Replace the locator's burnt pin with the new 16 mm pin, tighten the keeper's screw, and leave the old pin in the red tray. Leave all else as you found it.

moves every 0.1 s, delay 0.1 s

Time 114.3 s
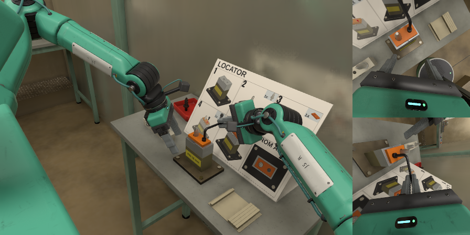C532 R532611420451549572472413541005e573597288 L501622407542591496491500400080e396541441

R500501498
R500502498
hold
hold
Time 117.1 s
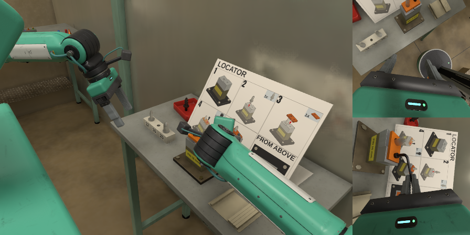C532 R534613405534546582519411542005e573601285 L464603410542591496491500400080e350564433

R491505483497513501500
R490506484497513501500
R489506484496513501500
R489506485496511501500e492499518
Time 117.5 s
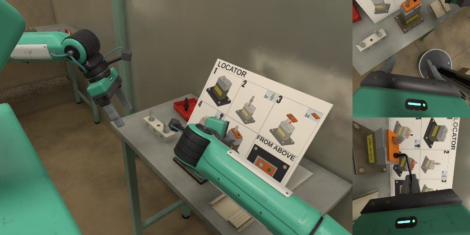C532 R533613402548546575526411538005e570603293 L464603410542591496491500400080e350564433

R490506487496507501500e495494513
R491506489496503501500e498495507
Re499499503
hold
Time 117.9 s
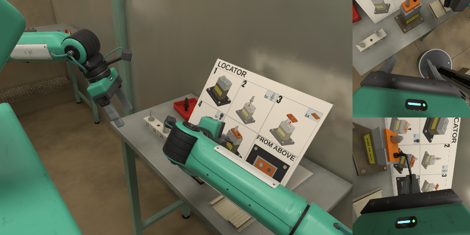C532 R532613401554546571529411536005e569600296 L464603410542591496491500400080e350564433

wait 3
L499498497
hold
L499498497
L499498497
hold
hold
R494505492497497502500
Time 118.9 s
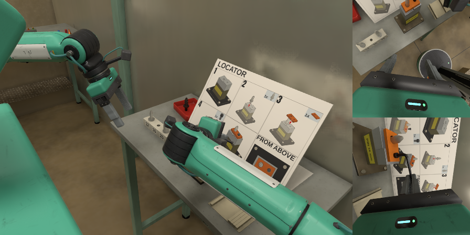C532 R532613401554546571529411536005e569600297 L464602410542591496491500400080e350564432

R496504495497495502500
R498502497496495501500
R500501499497495501500
R502499502498494500500
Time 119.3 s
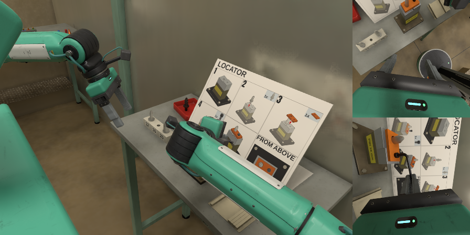C532 R533613402549548573528412539005e570600294 L463602410542591496491500400080e350564432

R503498503498494500500
R502496502
R502495501
R501494499
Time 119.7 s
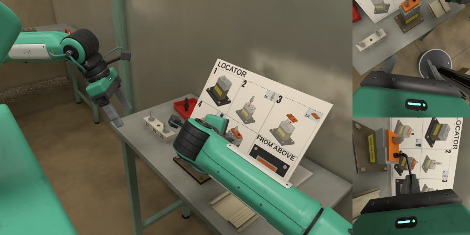C532 R533612403545550574526413542005e571598293 L463602410542591496491500400080e350564432

R501494499
R500492499
R499490498499499498500
R499495494492494491500
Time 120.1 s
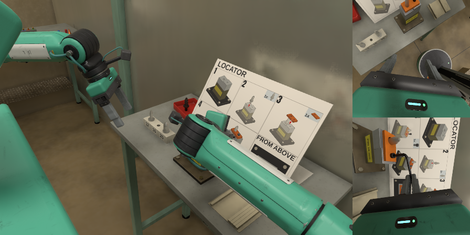C532 R533608403545550574523413544005e571596294 L464602410542591496491500400080e350564433

R499504489483488483500
R499512484475481476500
R498517482471477472500
R498519481469474472500
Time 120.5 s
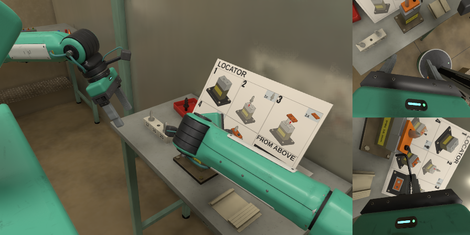C532 R533614397545559567477435572005e573584293 L464602410542591496491500400080e350564433

R498520481468472472500
R498520481468470473500
R498520481468470475500
R498520480468469476500
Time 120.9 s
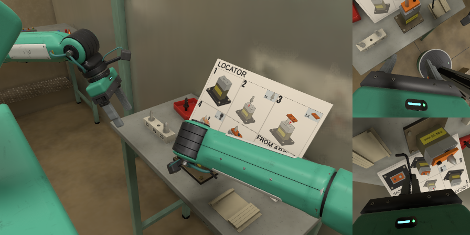C532 R532623389544570556428490569005e572569293 L464602410542591496491500400080e350564433

R497519480469467477500
R497519480469466479500
R498519481469465481500
R498519481469464482500
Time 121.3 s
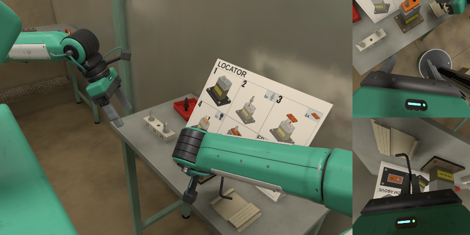C532 R531631383543578546410534527005e569557294 L463602410542591496491500400080e350564433

R498518481471464484500
R498518481471463485500
R497518482474465488500
R498516487481475492500
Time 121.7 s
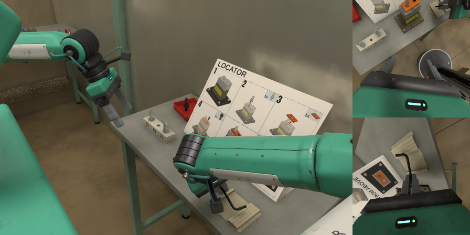C532 R530639375540585534423551462005e566549297 L463602410542591496491500400080e350564433

R499513492489486495500
R499512496495493498500
R499511498
R500509498
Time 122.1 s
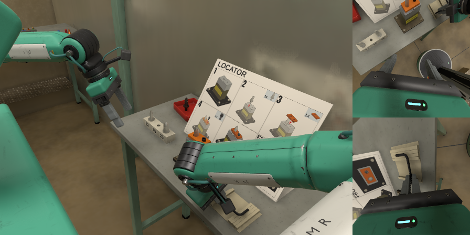C532 R530645374539587530431550447005e565550299 L463602410542591496491500400080e350564433

R500507498
R500504499
R500501499
hold
hold
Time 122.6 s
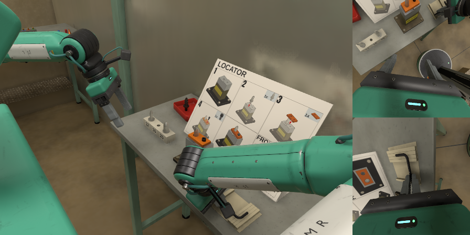C532 R530647374540587530431550447005e565551300 L463602410542591496491500400080e350564433

hold
R500500499500500500514
R500500499500500500509
hold
hold
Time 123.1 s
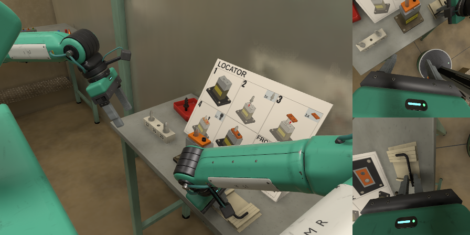C532 R530647374540587530431550447014e565551300 L463602410542591496491500400080e350564433

R500498498
R498495497
R496491496500500500505
R494486495
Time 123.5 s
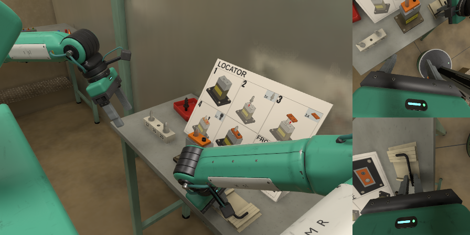C532 R529646373540587530431550447019e565550300 L464602410542591496491500400080e350564433

R492480493501500500519
R490468492
R489458490500500500522
R488453490
